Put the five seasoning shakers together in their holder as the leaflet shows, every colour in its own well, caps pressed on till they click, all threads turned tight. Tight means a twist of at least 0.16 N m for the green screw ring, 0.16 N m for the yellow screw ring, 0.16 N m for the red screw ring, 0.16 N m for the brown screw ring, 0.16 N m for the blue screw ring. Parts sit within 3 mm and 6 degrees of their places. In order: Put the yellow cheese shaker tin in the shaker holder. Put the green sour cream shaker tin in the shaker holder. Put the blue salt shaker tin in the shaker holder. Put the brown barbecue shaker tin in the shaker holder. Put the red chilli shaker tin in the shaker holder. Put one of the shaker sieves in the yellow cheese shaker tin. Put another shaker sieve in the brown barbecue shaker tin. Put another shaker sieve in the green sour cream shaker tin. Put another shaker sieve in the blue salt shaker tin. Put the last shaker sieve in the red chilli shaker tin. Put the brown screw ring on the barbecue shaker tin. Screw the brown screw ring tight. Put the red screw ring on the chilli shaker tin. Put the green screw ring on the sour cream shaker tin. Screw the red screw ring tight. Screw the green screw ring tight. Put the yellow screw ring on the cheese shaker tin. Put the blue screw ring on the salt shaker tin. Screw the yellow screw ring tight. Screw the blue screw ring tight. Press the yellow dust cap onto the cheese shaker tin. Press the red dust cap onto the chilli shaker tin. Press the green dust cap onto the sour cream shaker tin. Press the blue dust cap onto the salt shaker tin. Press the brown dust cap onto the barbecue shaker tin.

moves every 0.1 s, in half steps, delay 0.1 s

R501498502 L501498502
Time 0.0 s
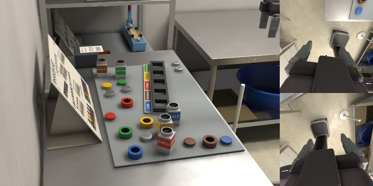C530 R633625594499600500496500600094e676512596 L623626453501600500497500600094e664519481

R501504502 L501504502
R501518502e500518500 L501516502e500518500
R503534500e500536500 L503534500e501536502
R503548500e500548500 L503548500e500548500
R501554502e493548501 L501552502e496548498
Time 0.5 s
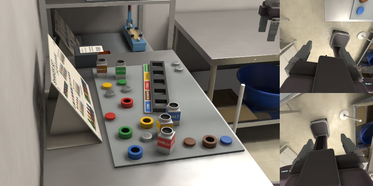C530 R633630594499600500496500600094e676516596 L623631453501600501497500600094e664523481

R501550502e494548499 L501550502e496546498
R501544502e500544500 L501544502e500544500
R501534502e507540499 L503534500e504540502
R503522500e511532501 L503520500e507532505
hold
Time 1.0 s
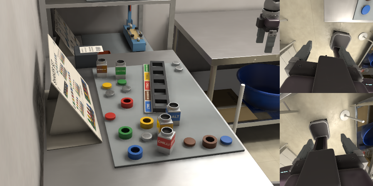C530 R633642594499600500496500600094e675528596 L623643453501600501497499600094e663535480

hold
L501498502
hold
R501500502
B503499499
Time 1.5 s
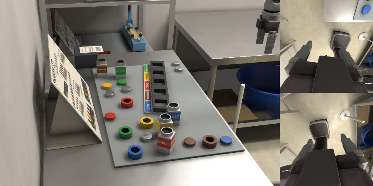C530 R633642594499600500496500600094e676530596 L623643453501600500497500600094e664536481

B514495496
B529490493
B542485489
B549482487
B550482487
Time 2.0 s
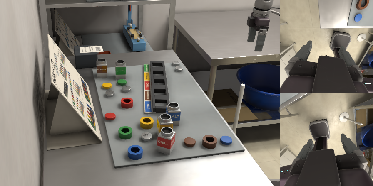C530 R622642600499600500498500600094e666530600 L608643459501600501499499600094e652537485

B543485489
B531489492
B515494496
B508497498
B514494498
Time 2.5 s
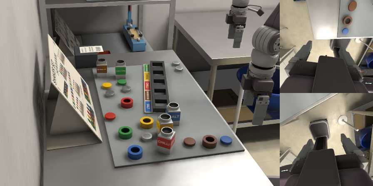C530 R605642608500600500501500600094e650530608 L588643469501600500502500600094e631536494

B525488497
B537483496
B546479495
B553476495
B557473494
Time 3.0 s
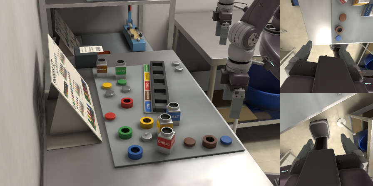C530 R589642617499600500503500600094e635530616 L570644478501600500504500600094e615537501

B560472493
B562471493
B560473493
B555475494
B549477494
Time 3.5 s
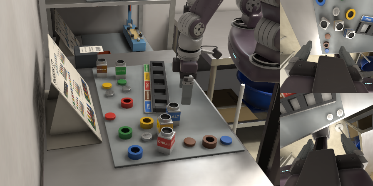C530 R560642635500600500505500600094e606530632 L537644496501600500506500600094e584536518

B541480495
B530486497
B520491498
hold
hold
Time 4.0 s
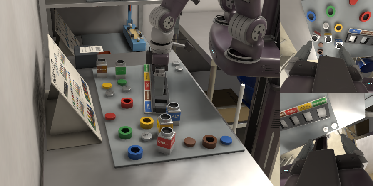C530 R544642645500600500506500600094e589530642 L520643506501600500507500600094e564536529

hold
hold
hold
hold
hold
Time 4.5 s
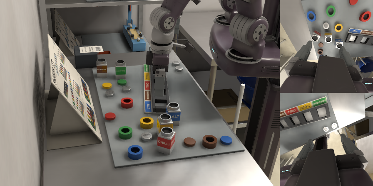C530 R545642644499600500506500600094e588530642 L520644506501600500507499600094e564537529

hold
hold
R498498517500506500500 L508512504500496500500
R494502534500514500472e485500510 L514530507500490500500
R489516550500522500500e468506518 L519558510498482501500
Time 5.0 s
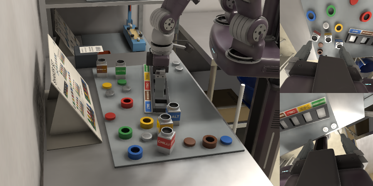C530 R544642646499600500509500600093e588530643 L521645506501600500505499600094e563537529

R487530557500526500500e455514524 L522578511498478501470
R487540560500530500500e453520531 L523588512500478503500
R487540560502530499500e453522534 L520586509500478503500
R491534552503524500500e460520530 L518572506498482501500
R493524539503518500500 L511550504500488500500
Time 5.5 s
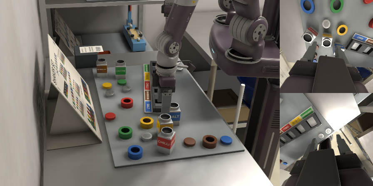C530 R541651661501600499533501594066e577533650 L526666508500600500486500599064e556545524

R498512523501510502500 L505524503
R502504509
L503500500
hold
hold
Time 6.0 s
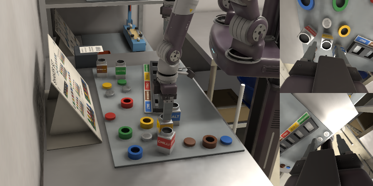C530 R540653665500600500539500592066e573536653 L527671509500600500483500599064e552549522

hold
L503496500
hold
hold
hold
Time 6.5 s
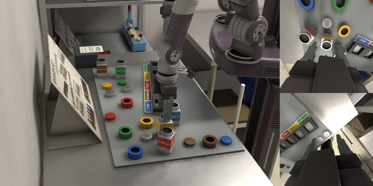C530 R540653665500600500539500592066e573536653 L527671509500600500483500599064e552549522

hold
L505512503
L511528507
L509542505
L504548502
L503544500
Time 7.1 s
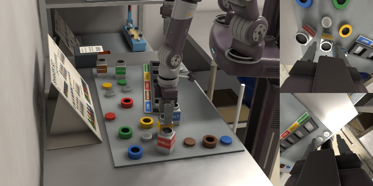C530 R540653665500600500539500592066e573536653 L528676510500600500483500599064e550553521

L500530500
L503514500
hold
hold
L500498500500500500480
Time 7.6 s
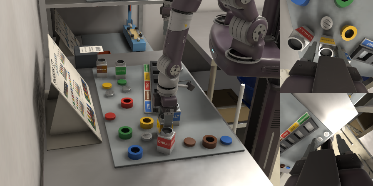C530 R540653664500600500539500592066e573536653 L528683510500600500483500599064e546558519

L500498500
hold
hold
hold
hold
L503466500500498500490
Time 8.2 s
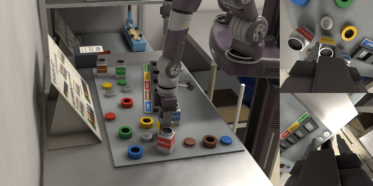C530 R540653664500600500539500592066e573536653 L528683510500600500483500599048e546558519

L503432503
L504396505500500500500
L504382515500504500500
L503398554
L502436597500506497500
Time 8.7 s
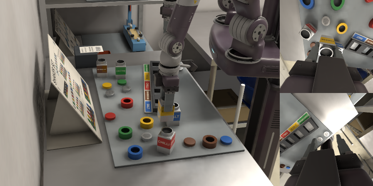C530 R540653664500600500539500592066e573536653 L528662511499600500484500599049e556544525

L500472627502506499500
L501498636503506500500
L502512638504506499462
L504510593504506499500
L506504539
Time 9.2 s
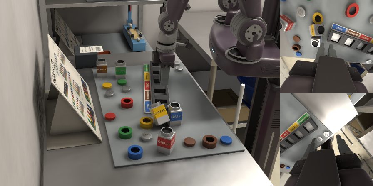C530 R540653665500600500539500592066e573536653 L527658543501600498488502599002e560538544

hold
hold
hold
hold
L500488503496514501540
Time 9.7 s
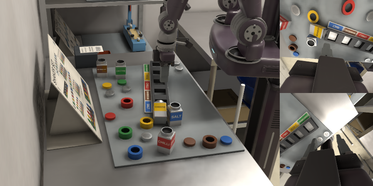C530 R540653665500600500539500592066e573536653 L528659545501600500489500599000e560538546

L498480504492530499540
L497482505488550495540
L497490505483562488527
L497498505477568485500
L497502503474570485500
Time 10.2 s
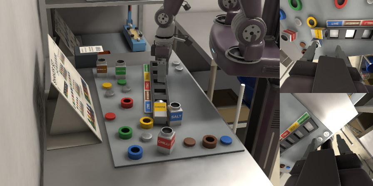C530 R540653665500600500539500592066e573536653 L527655546504599489528510595066e560538550

L497506500473570483500
L497508497471570480500
L499510496469570479500
L499510493467570478500
L498508494467570478500
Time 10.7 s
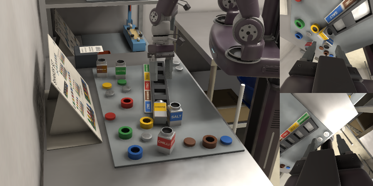C530 R540653665500600500539500592066e573536653 L526658546505592461582518554066e555542559

L498508494465568477500
L499510493465560470500
L501518494466548465500
L500548497477528475500
L502574499
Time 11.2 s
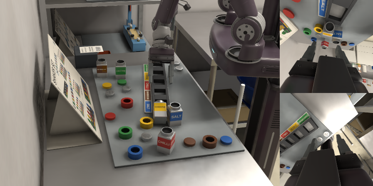C530 R540653665500600500539500592066e573536653 L525662545500576435600501501066e549551571

L503578497
L502566499
L503538500
hold
hold
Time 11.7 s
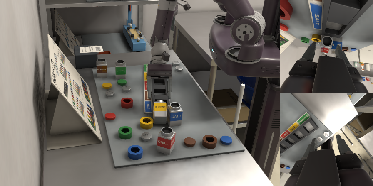C530 R540653665500600500539500592066e573535653 L525677544500574433600499500066e541567576

L502498499
hold
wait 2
L502498496
hold
hold
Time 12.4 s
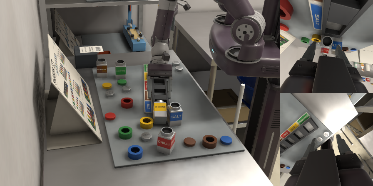C530 R540653665500600500539500592066e573536653 L525677544500575433600499500066e541566576

hold
L502510490502500499500
L503522482
L502532475
L501536473500500500500
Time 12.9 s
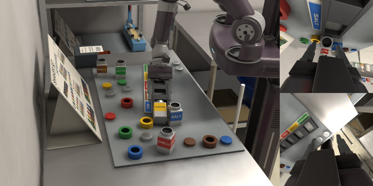C530 R540653665500600500539500592066e573536653 L525680542501575434600499500066e539568574

L502530477
L503518485
L504508492
hold
hold
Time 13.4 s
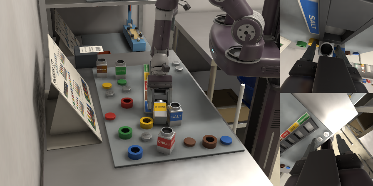C530 R540653665500600500539500592066e573535653 L526686538501575434600498500066e536574572

L502498499500500500478
hold
hold
hold
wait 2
L502468499500500500490
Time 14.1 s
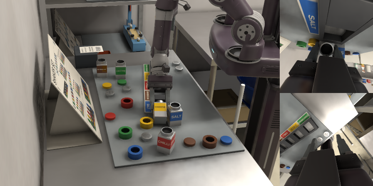C530 R540653665500600500539500592066e573536653 L526686538501575434600498500048e536574572

L502434499
L503408500
L504402502501498504500
L500416513508492525500
L496436527515484547500
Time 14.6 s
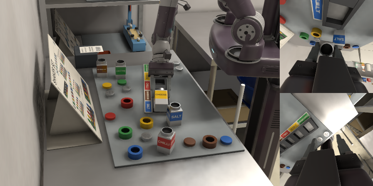C530 R540653665500600500539500592066e573536653 L526670538500576435600500500047e543559569

L499458543518482550500
L500474554517484540500
L500488560518486534500
L501496561520486530500
L502500563521484529500
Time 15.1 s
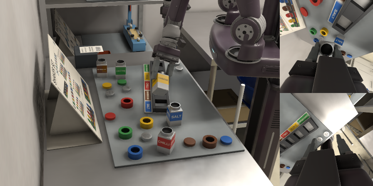C530 R540653665500600500539500592066e573536653 L525660550478580444592536516047e558548571

L502500566523482528500
L502500566526482525500
L502500566529482526500
L502500566530482524500
L504500564529480523500
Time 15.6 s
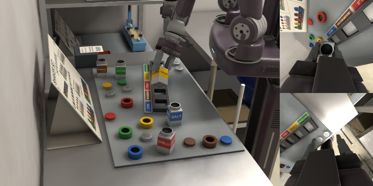C530 R540653665500600500539500592066e573536653 L525660566465583456576552539047e566548575

L505500566532478520500
L504498564532478517500
L504498564534476516500
L504498564534476516500
L505498566535474515500
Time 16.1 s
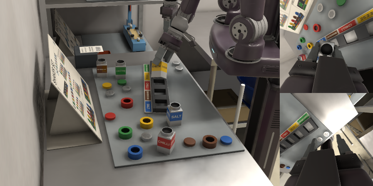C530 R540653665500600500539500592066e573536653 L525660583457586471555550566047e572549577

L505500566536474512500
L505500566536474509500
L504498564535474508500
L505498563536472506500
L506498565538470505500e508510509
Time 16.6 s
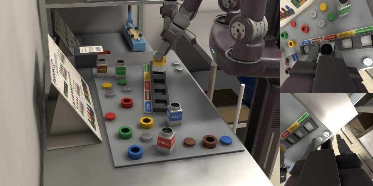C530 R540653665500600500539500592066e573536653 L526661601452587487531531590047e576551579

L505502563537470504500e501508514
Re498500501 L505508563534472500500e501516517
L505528553525476495500
L504544543516482494500
L503550526
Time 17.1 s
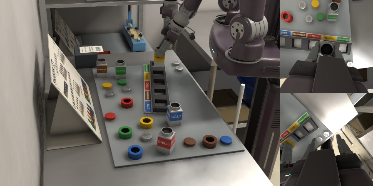C530 R540653665500600500539500592066e573535653 L527664617453588499505504600047e576555583

L502544509
L503528500
hold
hold
hold
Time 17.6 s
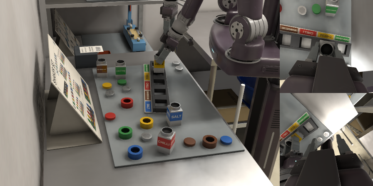C530 R540653665500600500539500592066e573535653 L527673621454589500501501600047e574563588

hold
L501502494
L498506491
L498508491
L499508496500498500500
L502510499
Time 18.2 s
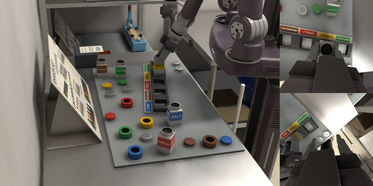C530 R540653665500600500539500592066e573535653 L527674620454589500502501600047e574564588

L502510499
L502510499
L502510499
L502510499
L503510497
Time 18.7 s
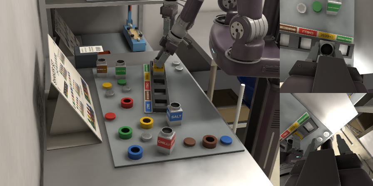C530 R540653665500600500539500592066e573535653 L527677620454589500501501600047e573566589

L503508497
L502508499
L500508497
L500506497
hold
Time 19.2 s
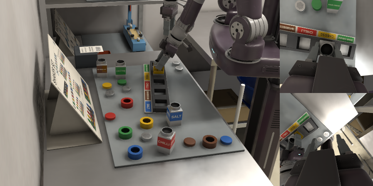C530 R540653665500600500539500592066e573535653 L527680620454589500501501600047e573569589

hold
hold
L502498499500500500500
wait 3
L500500497500500500519
hold
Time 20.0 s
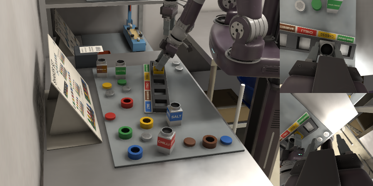C530 R540653665500600500539500592066e573535653 L527680620454589500501501600047e573569589

hold
hold
L502488499
L503462497
R496496493500498500500 L505436488498500494500
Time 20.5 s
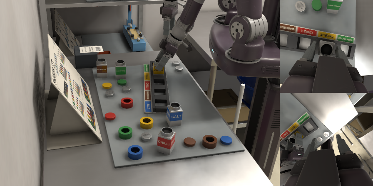C530 R540654665500600500539500592066e573535653 L527679620454589500501501600066e573568589

R479492481500494500500 L510424458498498478500
R455494464500490500500 L515430423499494464500
R429506445500484500500 L518460392500492456500
R412518430500478500500 L518490374499490454500
R402526425500476500500 L520506367499490454500
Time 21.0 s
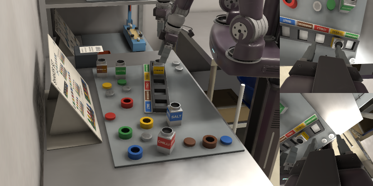C530 R529654656500600500530500595066e568537650 L530664603477597499497501600066e570549580

R399528425500476503500 L522508366500490456500
R402528425500476503500 L523506367502490455500
R405526425498474501500 L523504370502492462500
R404528424497474503500 L520506367501492476500
R403528427497476503500 L514506366500490490500
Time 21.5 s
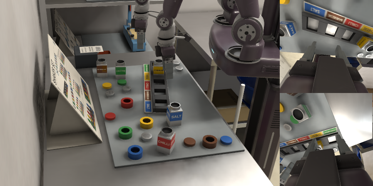C530 R503662637501600501508499600066e550549640 L535665569513599501489501599066e556544563

R408530428500476503500 L513506368497490497500
R417532436500478503500 L514506369497492500500
R440532456498484504500 L512508373496492501500
R464526472497492503500 L513514386494494499500
R485514489 L510520421494496499500
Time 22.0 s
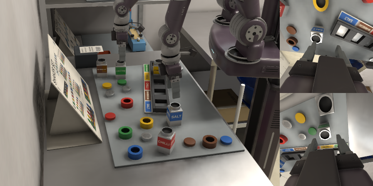C530 R483670621501600501491500600066e537567630 L538667536515599503481500598066e554544541

L507522455
R500498503500498503500 L503512482
hold
hold
hold
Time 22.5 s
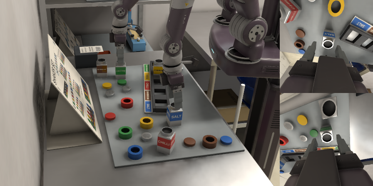C530 R482671620500600500489500599066e536569630 L538671528515599502480501598066e552547533

hold
hold
R504496502 L503498503
hold
hold
hold
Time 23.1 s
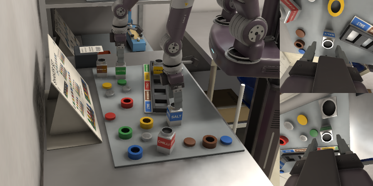C530 R482671620500600500489500599066e536569630 L539671528515599501480502598066e552547534

R503512503
R502526506
R501540504
R501546502
R503540500
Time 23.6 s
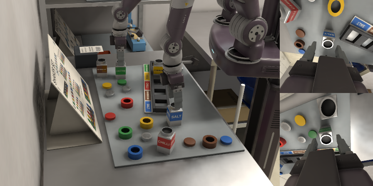C530 R482676621500600500489500599066e534572630 L539671528515599501480502598066e552547534

R503528500
R503512500
hold
hold
R501498502498500501478
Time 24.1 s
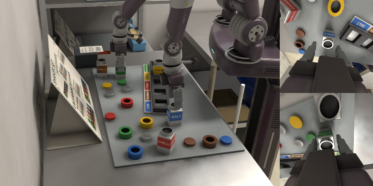C530 R482682621500600500489500599066e533577629 L539671528515599501480502598066e552547534

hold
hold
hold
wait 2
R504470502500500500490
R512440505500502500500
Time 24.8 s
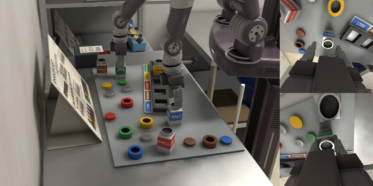C530 R482682621500600500490500599048e533577630 L539671528515599501480502598066e552547534

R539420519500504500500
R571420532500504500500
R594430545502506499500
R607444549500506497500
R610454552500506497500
